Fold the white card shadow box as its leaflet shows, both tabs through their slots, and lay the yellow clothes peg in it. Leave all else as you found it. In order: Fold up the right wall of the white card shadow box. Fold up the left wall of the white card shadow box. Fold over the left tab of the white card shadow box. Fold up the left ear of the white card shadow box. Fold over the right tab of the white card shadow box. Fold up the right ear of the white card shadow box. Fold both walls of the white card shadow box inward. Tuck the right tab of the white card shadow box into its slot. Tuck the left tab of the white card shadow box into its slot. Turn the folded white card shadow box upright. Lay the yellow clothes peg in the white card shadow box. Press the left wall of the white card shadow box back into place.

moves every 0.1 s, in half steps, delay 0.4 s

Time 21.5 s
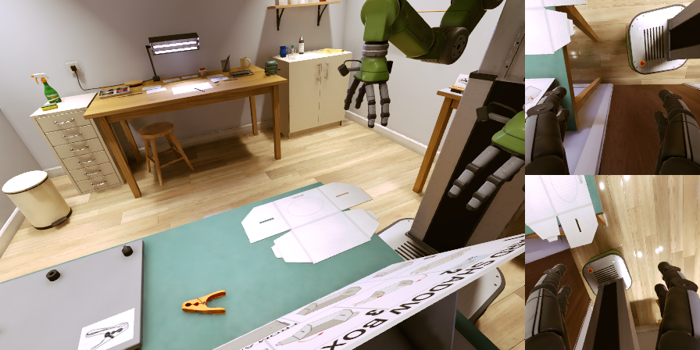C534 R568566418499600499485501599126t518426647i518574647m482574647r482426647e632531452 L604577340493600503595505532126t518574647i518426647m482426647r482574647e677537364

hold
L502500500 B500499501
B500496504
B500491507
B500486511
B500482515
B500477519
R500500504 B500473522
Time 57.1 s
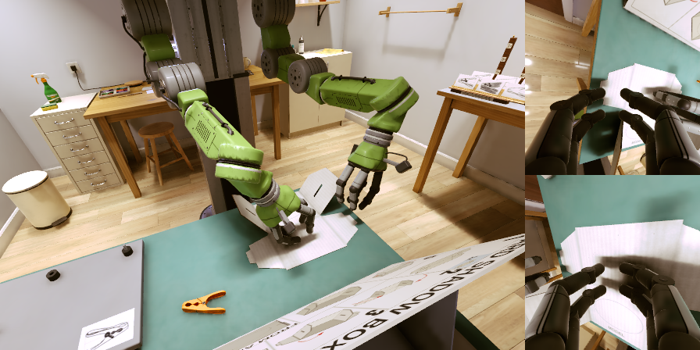C534 R513610351545587517418548469019t518482647i518517646m482516646r482482646e447534404 L548603364470591472422459452020t518518647i518482646m482481647r482518647e531543449

Ri500506502m500507502
Ri500507503m500508503 L500500498
Ri500508503 L499500494
Ri500508503m500509503 L497504494494500497500
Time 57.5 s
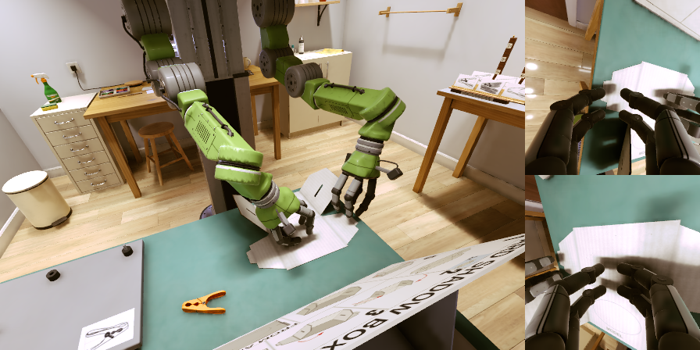C534 R513611350545588517418548469016t518482647i518514645m482514645r482482646e447534404 L547608364474592470421462452020t518518647i518482646m482481647r482518647e529548451

Ri500509503m500510503 L490510499483500488500
L486510502478502486500
Ri500510503m500511503 L486506500485502490500
Ri500510503 L490502497491494495500
Ri500510503m500511503 L492502497498484498500
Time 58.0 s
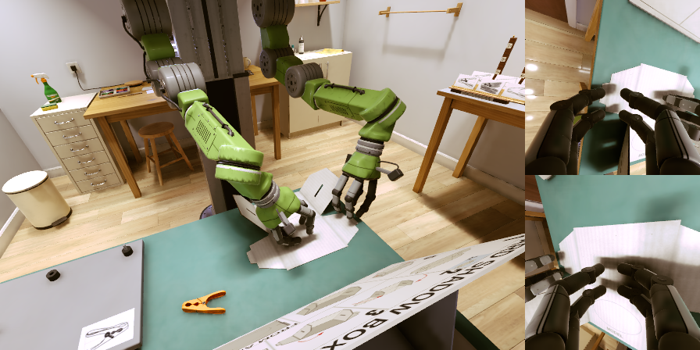C534 R513611350545588517418548469017t518482647i518515645m482514645r482482646e447534404 L547608363474591469421462453020t518518647i518482646m482481647r482518647e528548451

Ri500510504m500511504 L492502497500478502500
Ri500510504m500512504 L494500497501480506500
Ri500510504 L498500496503478510500m500503500
Ri500510503 L500498498503472512500m500505500
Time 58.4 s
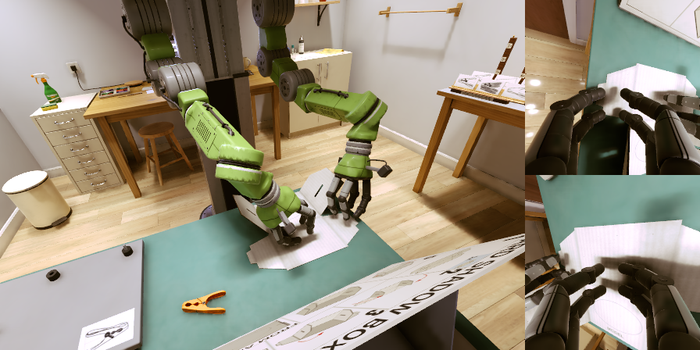C534 R514610350545588517418548469019t518482647i518516646m482516646r482482646e447534404 L545609363482589459418463456020t518518647i518482646m482482646r482518647e524553458

L502496498508470513500m500507499
Ri500511503m500512503 L502496498510472517500m500508499
L504496496514476521500m500509498
L506498495517482526500m500511497
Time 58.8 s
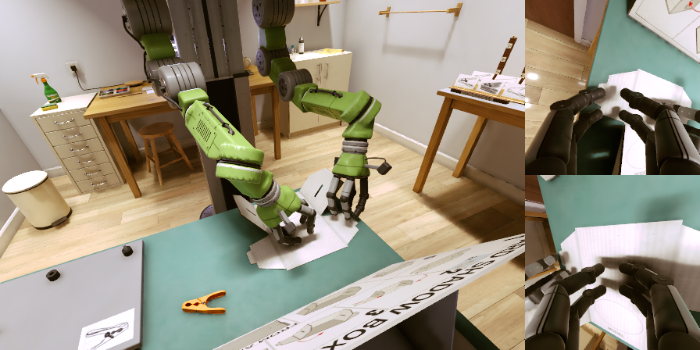C534 R514610350545588516418548469019t518482647i518517647m482517646r482482646e447534403 L545609362486589457426461444020t518518647i518482646m482477647r482518647e523553459

Rm500512503 L505498493518486530500m500511497
L503500494516492530500m500512496
Rm500512503 L502500496516496530500m500512496
Rm500512503 L502502496517498528500m500512496
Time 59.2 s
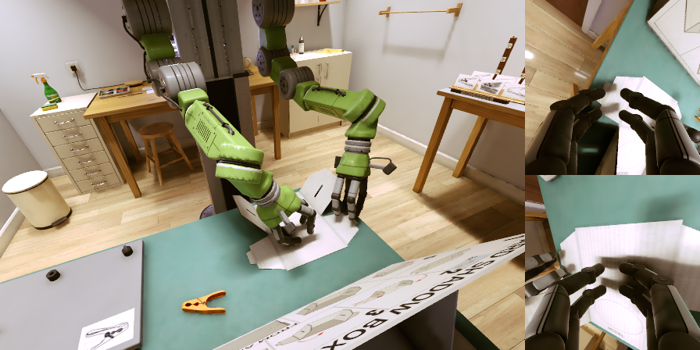C534 R514610350545588516418548469020t518482647i518517647m482517647r482482646e447534404 L546608362484590460443459429020t518518647i518482646m482477648r482518647e524551457

Re502506496 L501502494517504524500m500508498e540472447
L502502496512512521500m500497501
Re500506496 L498500498510520513500m500494502e531484452
Re502506496 L494500499507528505500m500494502e519490458
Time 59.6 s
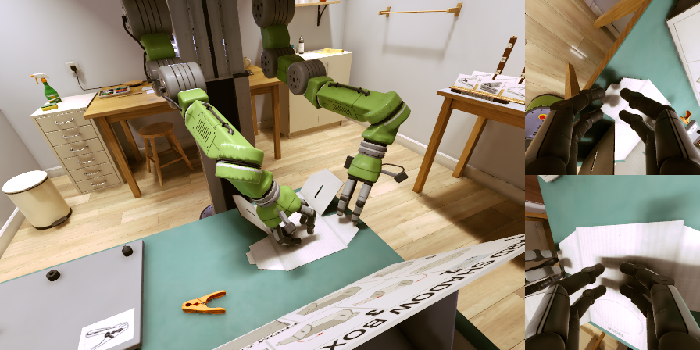C534 R514610350545588516418548469020t518482647i518518647m482518647r482482646e447534404 L547608362467589470457457421020t518518647i518482646m482481647r482518647e531544448

Rm500513503 L492500497500532498500
Ri500510502 L488502497495532493500
L488504497491528489500
L488506499486522483500
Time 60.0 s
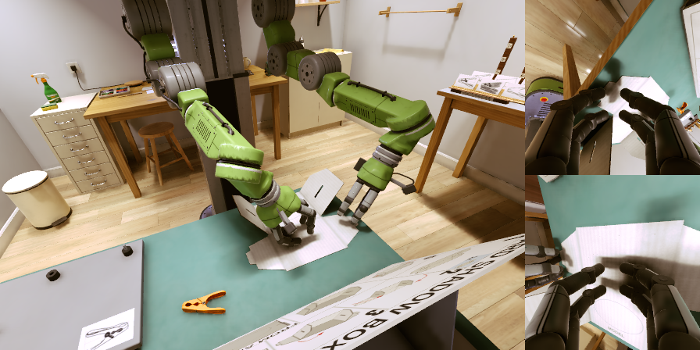C534 R514610350546588516418548469020t518482647i518518647m482518647r482482646e447534404 L547609361452586482457459420020t518518647i518482646m482486646r482518647e539539438

L488510501484514482500i500504500
L488510501482508480500i500505500
L488512501478504480500
Ri500508502m500511502 L490510503476504481500i500504500
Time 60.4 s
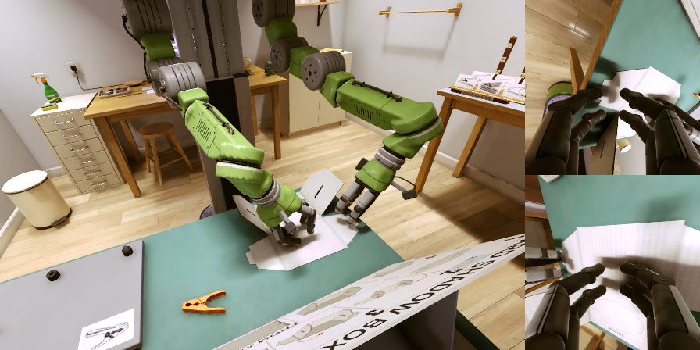C534 R514610350545588516418548469021t518482647i518519647m482518647r482482646e447534404 L546608361453588491438460432023t518518647i518479647m482483647r482518647e539538434

Rm500512503 L493504507476508487500
L494500505479512494500i500499501
Rm500512503 L494500505482518498500i500498500m500498501
Ri500508503 L494500505482524498500m500497501
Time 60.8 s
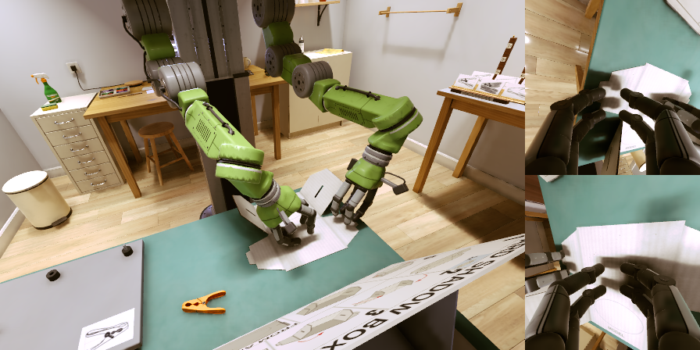C534 R514610350546588516418548469021t518482647i518519646m482518647r482482646e447534403 L545610361466592482428462442018t518518647i518484646m482483647r482518647e532546442

L494500505483530496500i500498500
L494500505490534497500m500496501
L494500503498534498500
L496500500506530499500m500495502
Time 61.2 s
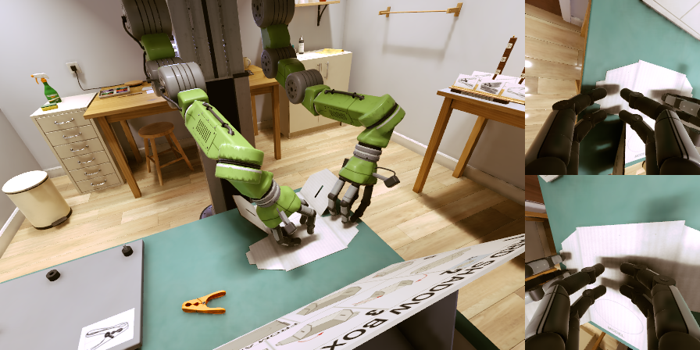C534 R514610350546587516418548469021t518482647i518519646m482518646r482482646e447534403 L544610362470591470421459454018t518518647i518484647m482484646r482518647e529553449

L496502496514522500500
L495502494524512501500m500495502
Ri500508503 L495500493526500501500
L493500495520492500500m500495501
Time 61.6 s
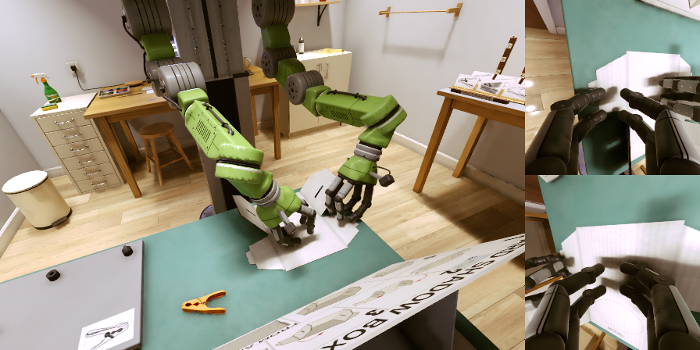C534 R514610350546588516418548469021t518482647i518518647m482518646r482482646e447534404 L543610362465589471412458477020t518518647i518482647m482484646r482518647e530553449

L496502496512488499500
Ri500508503 L498502498506490499500
hold
Lm500498501
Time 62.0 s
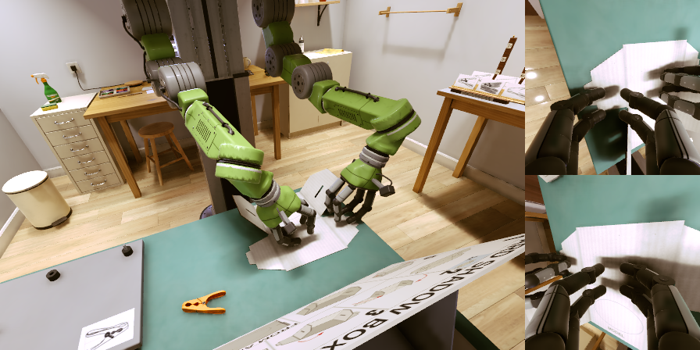C534 R514610350546588516418548469021t518482647i518518647m482518646r482482646e447534404 L542610362461591488411460479020t518518647i518482647m482482647r482518647e533545439

L498498500496498498500m500499501
L498492500492496497500
L500484502490494497500m500500501
L502478502m500502500
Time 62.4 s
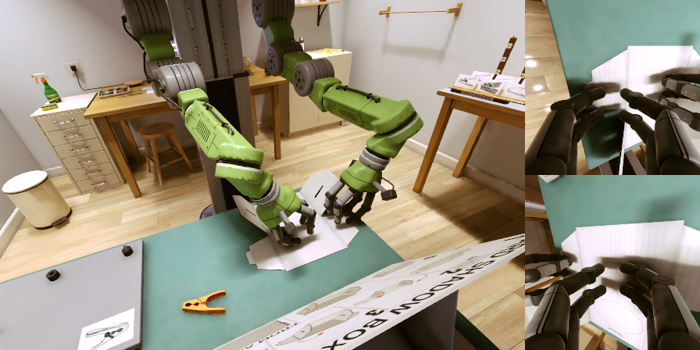C534 R514610350546588516418548469021t518482647i518518647m482518646r482482646e447534404 L541610361462592491412461471019t518518647i518483647m482480647r482518647e533543436

Ri500508502 L511478505498496500500m500503499
L521484508500494500500
L527492509502494500500
L529502507504496502500
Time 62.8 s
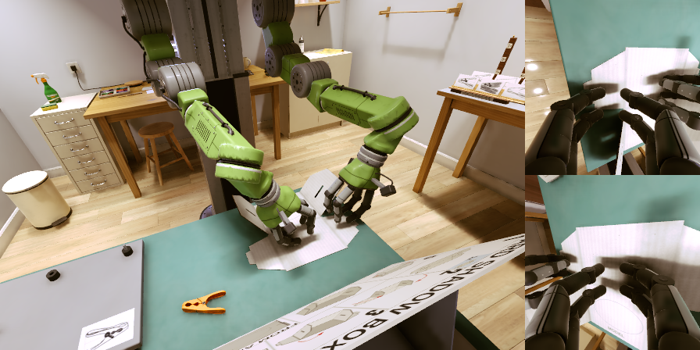C534 R514610350546588516418548469020t518482647i518518647m482518646r482482646e447534404 L541608361464592486412462471020t518518647i518482647m482479648r482518647e532545440

L523504503504500502500
L510502501502500502500
hold
hold
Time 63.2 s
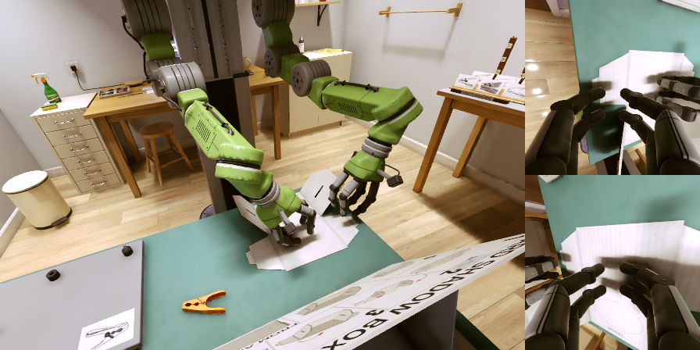C534 R514610350546588516418548469021t518482647i518518647m482518646r482482646e447534404 L545605363465592484413462468020t518518647i518482647m482482647r482518647e533544442

Ri500507502m500512504 L498504498496490496500
L496510496493480495500
L494514497491476495500
L494512497489476495500
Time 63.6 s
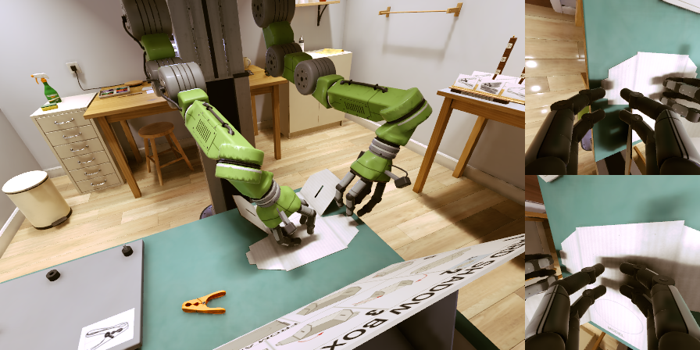C534 R514610350545588516418548469021t518482647i518518647m482518646r482482646e447534404 L548606363464592486414461467020t518518647i518482647m482482647r482518647e535543440

L492514499487482493500
L488514499485490492500
L488510497489494493500
L490504497496492496500
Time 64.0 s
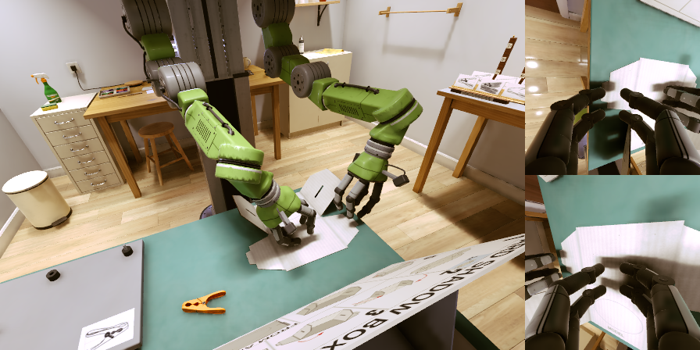C534 R514610350545588516418548469021t518482647i518518647m482518647r482482646e447534403 L548607362468592478417462459020t518518647i518482647m482482647r482518647e532547444

L492502497500482500500
L494502497500472502500
L494502497500474504500
L496500498499476506500e493510509
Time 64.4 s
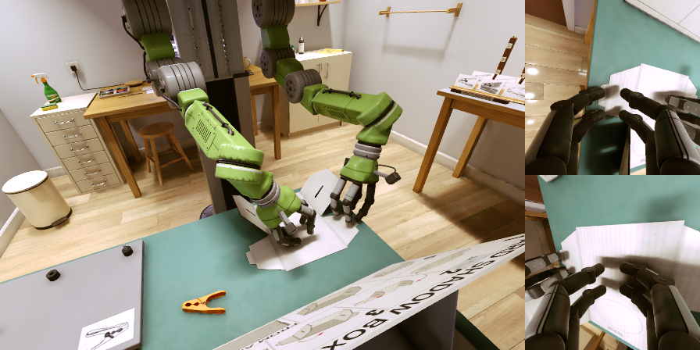C534 R514610350545588517418548469021t518482647i518518647m482518647r482482646e447534403 L546610361475591467420462454020t518518647i518482647m482482647r482518647e528552451

Rm500512503 L498498500501472508500m500505499
L500496502501468508500m500507499
Ri500506502 L500496500503470510500m500508498
L500496500505474511500m500510498
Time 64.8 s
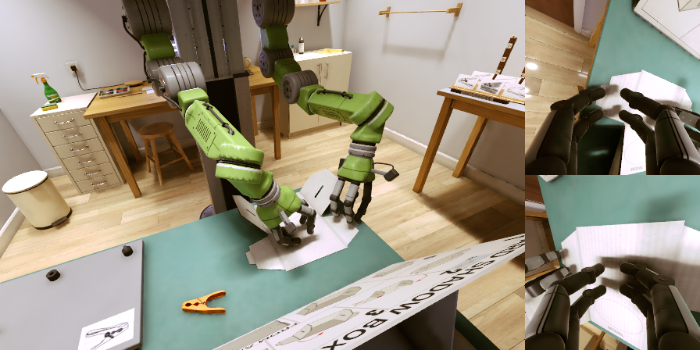C534 R514610350545588517418548469021t518482647i518519647m482518647r482482646e447534403 L546609361480591464428462442020t518518647i518482647m482478647r482518647e526553453

L500498498505484509500m500511497
Lm500513496
Lm500514496
L494500499500498502500m500515496
